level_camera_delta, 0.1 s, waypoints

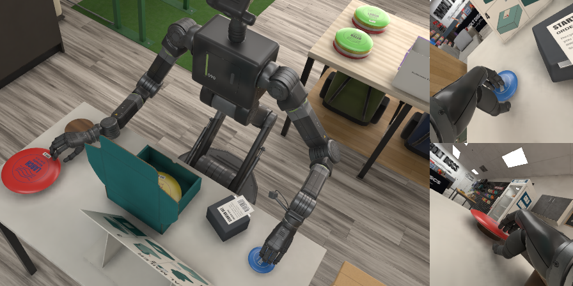R -463 1341 949, -64 65 -41, -54 -76 -35, 40, tips 15 19 124, 21 74 125, 4 74 125, -13 75 122, -28 77 109. L 330 1353 613, -4 100 -4, 62 6 78, 45, tips 15 -17 124, 21 -77 126, 4 -77 125, -12 -77 122, -28 -79 109. Base. Camera 1378, 8 78 62, 99 -10 0

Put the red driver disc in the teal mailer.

R485498490500500500499t500500500i500500500m500500500r500500500l500501500 L500504500499500500499t500500500i500500500m500499500r500500500l500500500 B500500500
